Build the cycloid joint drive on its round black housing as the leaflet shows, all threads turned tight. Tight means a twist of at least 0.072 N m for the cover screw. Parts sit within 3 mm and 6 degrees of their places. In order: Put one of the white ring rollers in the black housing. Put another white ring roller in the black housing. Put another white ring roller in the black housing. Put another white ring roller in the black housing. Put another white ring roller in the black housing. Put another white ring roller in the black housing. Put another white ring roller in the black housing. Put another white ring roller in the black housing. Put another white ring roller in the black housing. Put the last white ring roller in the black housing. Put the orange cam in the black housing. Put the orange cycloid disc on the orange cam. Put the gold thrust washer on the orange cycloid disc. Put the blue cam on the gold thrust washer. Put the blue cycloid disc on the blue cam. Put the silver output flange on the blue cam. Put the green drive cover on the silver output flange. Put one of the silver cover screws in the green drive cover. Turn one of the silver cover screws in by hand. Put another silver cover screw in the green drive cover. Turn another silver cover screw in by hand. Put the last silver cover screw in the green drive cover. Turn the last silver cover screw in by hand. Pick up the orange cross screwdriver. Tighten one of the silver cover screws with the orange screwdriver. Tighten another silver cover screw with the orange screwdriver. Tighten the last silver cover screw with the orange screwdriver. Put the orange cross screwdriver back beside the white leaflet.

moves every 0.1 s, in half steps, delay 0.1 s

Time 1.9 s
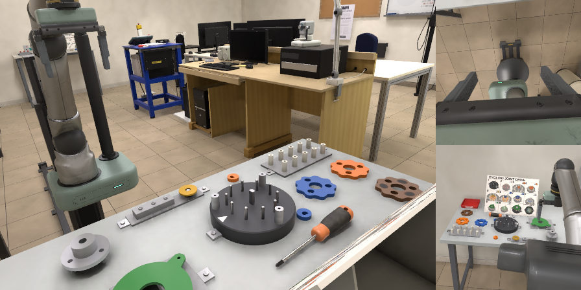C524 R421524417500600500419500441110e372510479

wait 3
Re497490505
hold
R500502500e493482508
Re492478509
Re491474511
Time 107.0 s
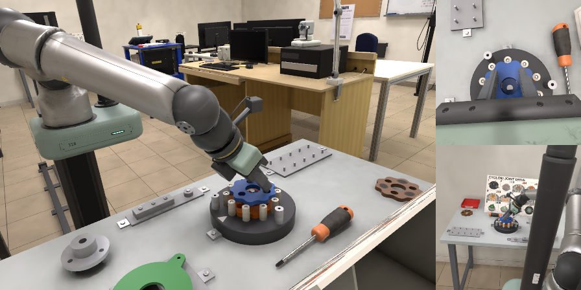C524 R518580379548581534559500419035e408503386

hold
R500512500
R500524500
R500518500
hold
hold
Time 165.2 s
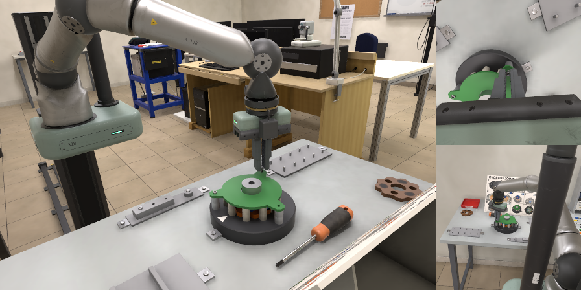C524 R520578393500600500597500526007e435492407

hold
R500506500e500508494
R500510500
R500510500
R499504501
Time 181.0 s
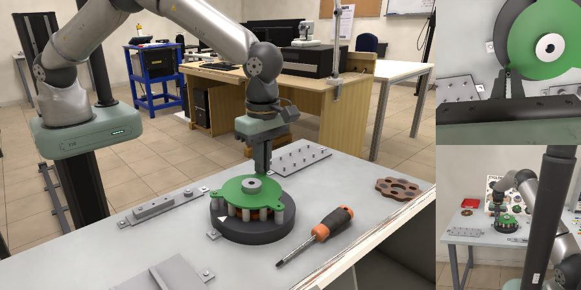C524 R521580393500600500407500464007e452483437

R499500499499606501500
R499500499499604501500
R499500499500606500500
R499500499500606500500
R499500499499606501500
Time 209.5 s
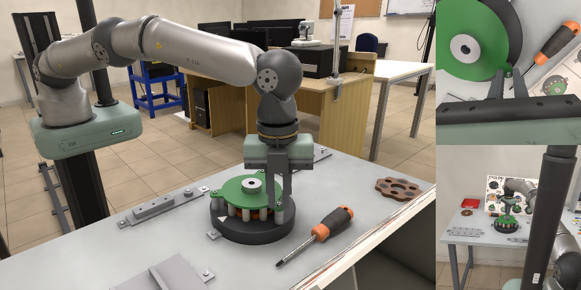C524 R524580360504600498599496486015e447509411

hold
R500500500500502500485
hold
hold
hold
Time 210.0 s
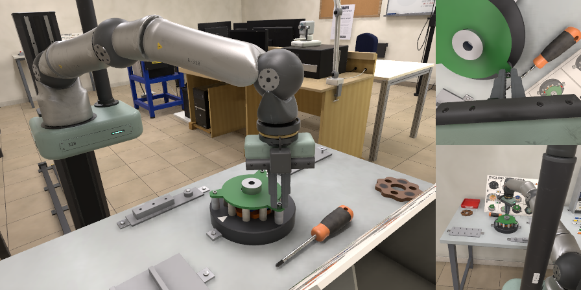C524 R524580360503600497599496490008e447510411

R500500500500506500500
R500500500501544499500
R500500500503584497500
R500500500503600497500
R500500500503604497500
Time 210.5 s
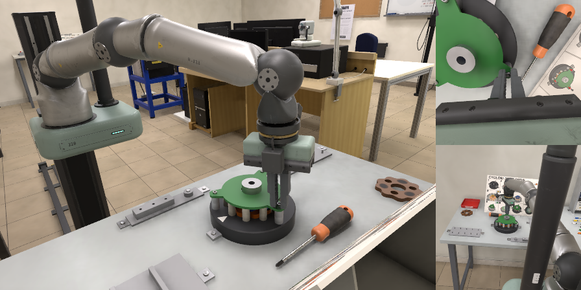C524 R524580360503600497581496441008e448509412

R499500501504604496500
R499500501504604496500
R497500500504604498500
R497500500504604498500
R499500501506604497500
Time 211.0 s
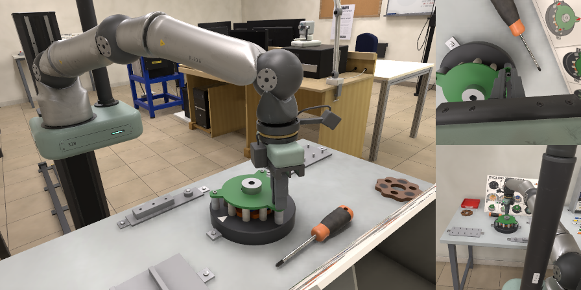C524 R524580360504600497495497400008e449508414

R499500501506604497500
R499500501504604498500
R499500501504604498500
R499500501506604497500
R499500501506604497500
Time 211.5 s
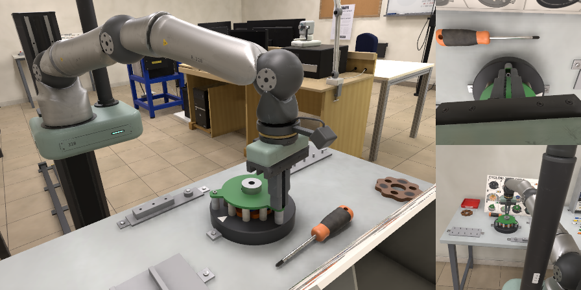C524 R524580360504600497414502450008e450508415

R499500501504604498500
R499500501503604497500
R499500501503604497500
R499500501506604497500
R499500501506604497500
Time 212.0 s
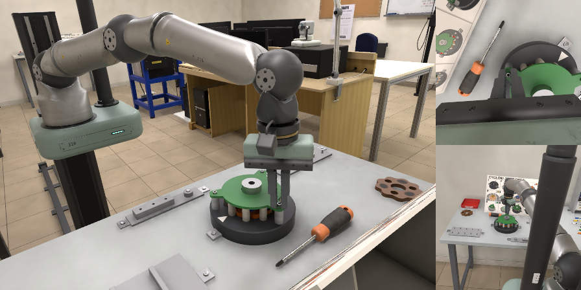C524 R524580360503600497407504536008e451508417

R499500501503604497500
R499500501503604497500
R499500501504604496500
R499500501506604497500
R500500500504602498500
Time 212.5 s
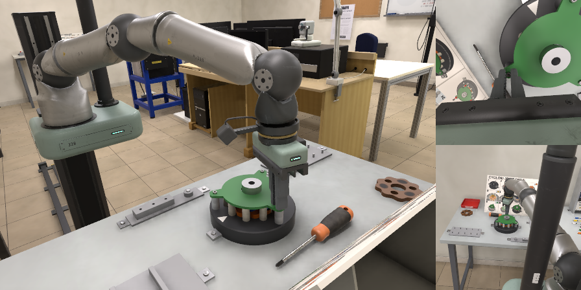C524 R524580360504600497489503599008e453508419

R500500500504604498500
R500500500503598497500
R500500500501560499500
hold
hold
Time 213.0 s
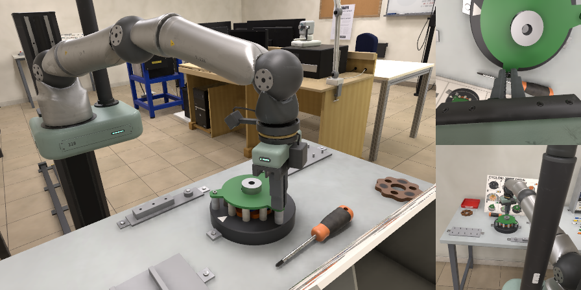C524 R524580360503600497552501585008e454509420

R500500500500500500500
hold
R500500500500500500510
R500500500500500500507
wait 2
R500500500500492500500
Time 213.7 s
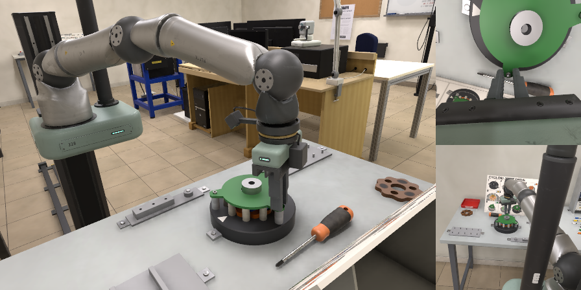C524 R524580360503600497552501585015e454509420

R500500500499456501500
R499500499497418503500
R500500500497400503500
R500498500497396503500
R500498500497396503500
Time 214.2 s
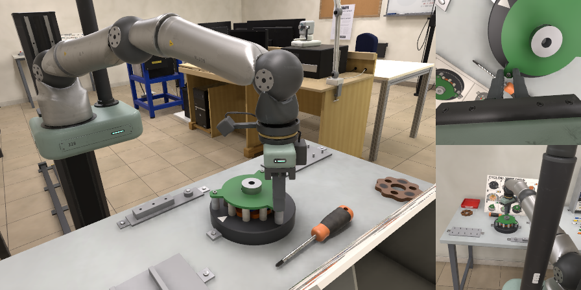C524 R524580360503600497503503600015e453509419

R500500500497396503500
R500502500497396503500
R500500500496396502500
R500500500496396502500
R499498501497396503500
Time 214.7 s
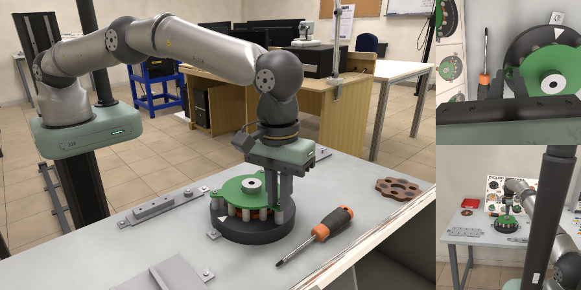C524 R524580360504600497418504557015e452508417

R500500500497396503500
R500500500497396503500
R500500500496394504500
R500500500494396503500
R500500500496396502500
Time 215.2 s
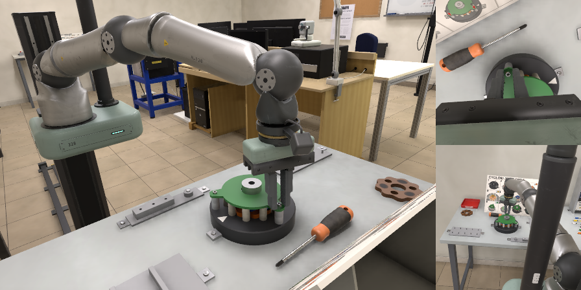C524 R524580360503600497408502462015e450509416

R500500500497396503500
R500502500497396503500
R500500500497396503500
R500498500496396504500
R500500500496398504500
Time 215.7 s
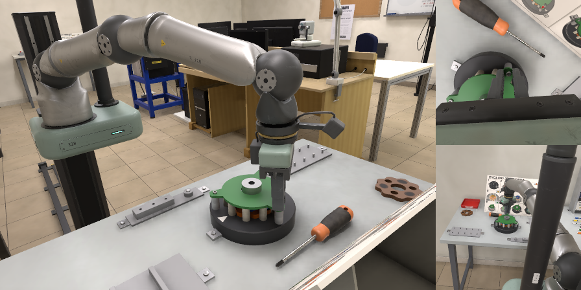C524 R524580360504600498481498402015e449509414

R500500500496396502500
R500500500496396502500
R500500500497396503500
R500500500497396503500
R500500500497396503500
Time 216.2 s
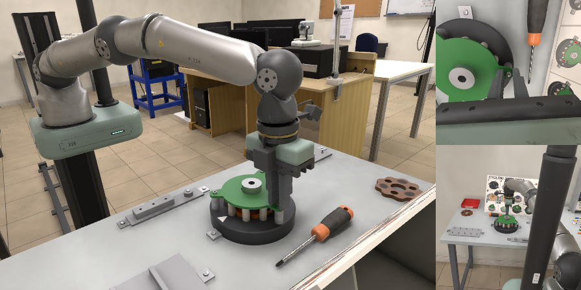C524 R524580360503600497572496431015e448509412

R501500501496404502500
R500502500497440500500
hold
hold
R501500501500500500485
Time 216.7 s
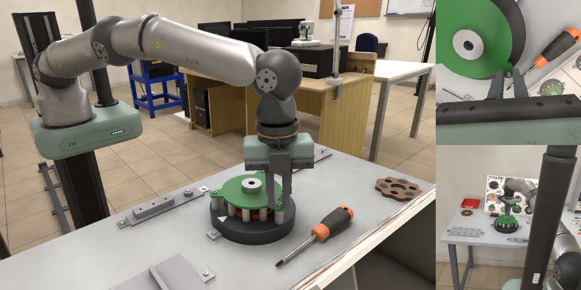C524 R524580360504600498599496490015e447509411

hold
R500500500
hold
R499500499500508500500
R499500499501546501500
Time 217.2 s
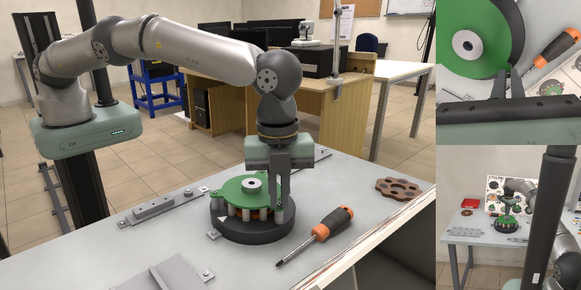C524 R524580360504600497599496490008e447509411

R499500499503584500500
R500500500503600497500
R500500500503604497500
R497500500504604498500
R497500500504604498500
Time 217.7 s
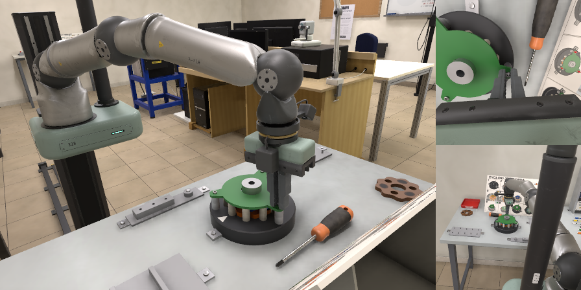C524 R524580360504600497568495427008e448509413

R497500500503604497500
R497500500503604497500
R497500500504604498500
R497500500506604497500
R499500501506604497500
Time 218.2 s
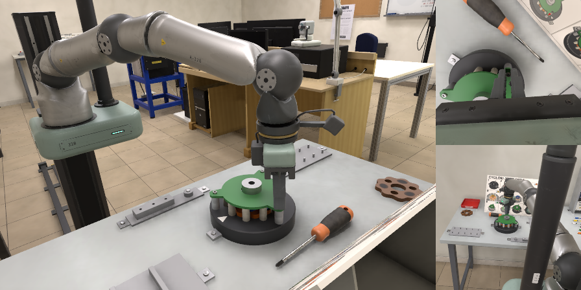C524 R524580360504600497476498403008e449508414

R499500501504604498500
R499500501504604498500
R499500501504604498500
R499500501506604497500
R499500501504604496500
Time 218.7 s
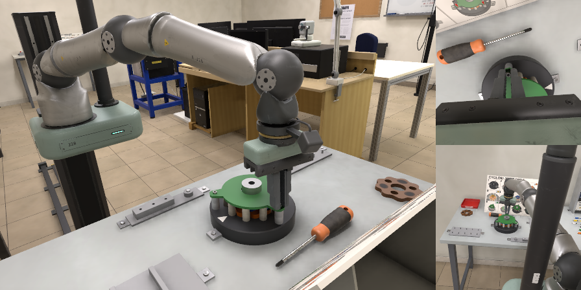C524 R524580360503600497405502467008e451509416

R499500501503604497500
R499500501504604498500
R499500501506604497500
R499500501504604496500
R499500501503604497500
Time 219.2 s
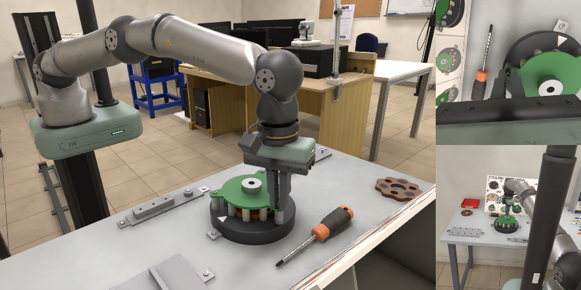C524 R524580360504600498428504569008e452508418

R499500501504604498500
R500500500504604498500
R500500500504604498500
R500498500503604497500
R500498500503598497500
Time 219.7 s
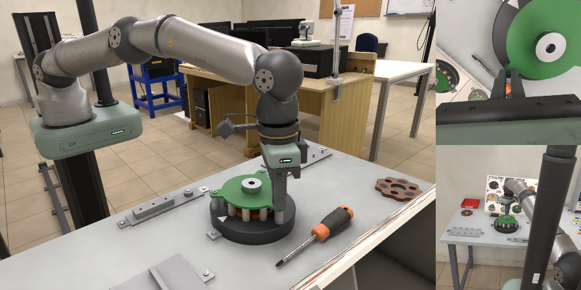C524 R524580360503600498508502600008e453510419

R500498500501560499500
R500498500501520499500
hold
R500498500500500500500
hold
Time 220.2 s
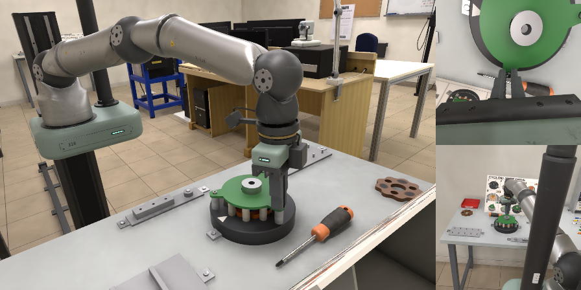C524 R524580360504600498553500585008e454509420

R500500500500500500510
R500500500500500500507
hold
hold
R500502500500492500500
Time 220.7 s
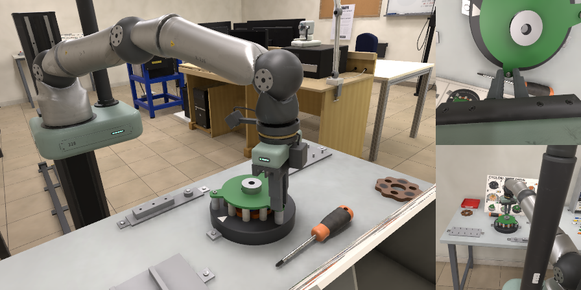C524 R524580360504600497553500585015e454509420

R500502500499456501500
R500500500497418503500
R500500500496400502500
R500500500496396502500
R499500501496396504500
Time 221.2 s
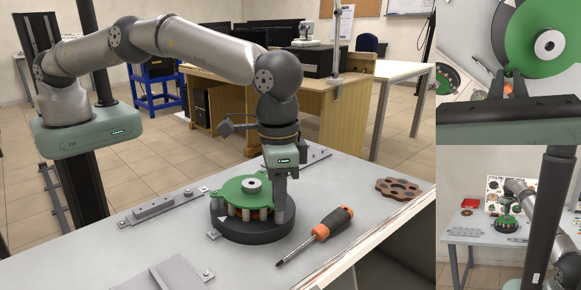C524 R524580360504600497483503599015e453509419

R500500500496396504500
R499500499497396503500
R499500499497396503500
R500500500497396503500
R501500501497394503500
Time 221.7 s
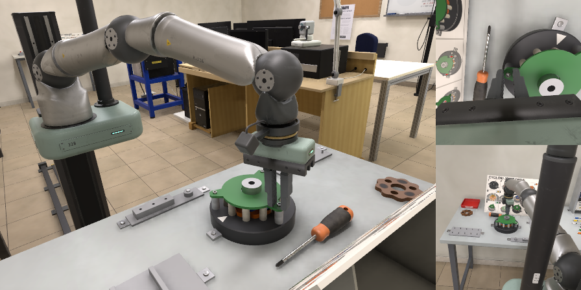C524 R524580360503600497413504549015e452509417

R500500500497396503500
R500500500497396503500
R500500500496396502500
R500500500496396502500
R500500500497396503500
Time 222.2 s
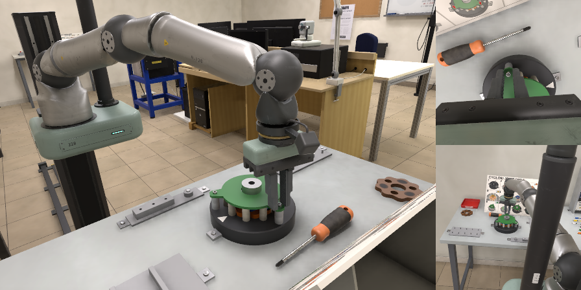C524 R524580360504600497417502445015e450508415

R500500500496396504500
R500500500494396503500
R500500500496396502500
R500502500497396503500
R500500500497398503500
